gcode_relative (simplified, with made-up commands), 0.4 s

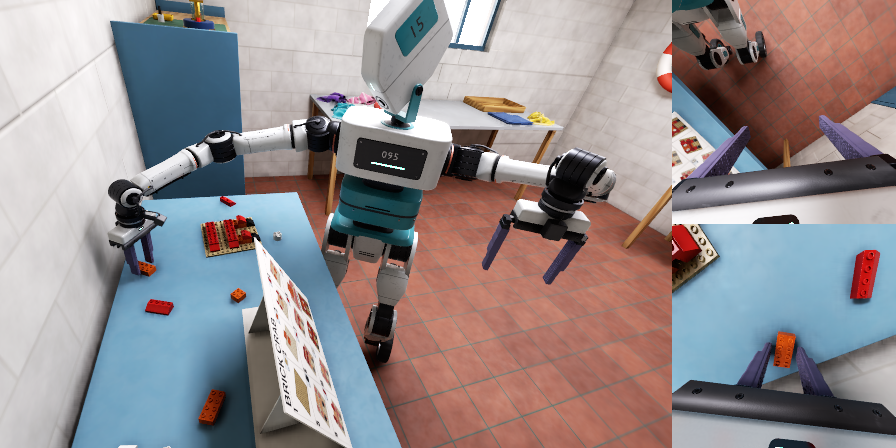R 441 -665 787, 0 -6 -100, 100 -4 0, 46. L 420 339 1070, 0 0 -100, 0 100 0, 128. Base. Camera 1047 -11 1533, -81 -10 -58, -21 97 12

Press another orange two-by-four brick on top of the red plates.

T1 G91 G1 X0.1 Y0.1 Z-5.0 A0.0 B0.1 C-0.5 S0.0
